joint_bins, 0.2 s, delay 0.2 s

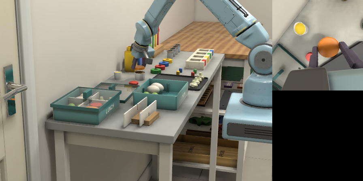R joints 8 40 -15 102 11 19 -4, 619 -199 66, 34 -20 -92, -53 -85 -1, 53. Torso joints 520. Base. Camera 54 1686 516, 27 -92 -28, -96 -28 0

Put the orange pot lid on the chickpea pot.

128 128 128 128 128 128 128 179 128 128 128 128
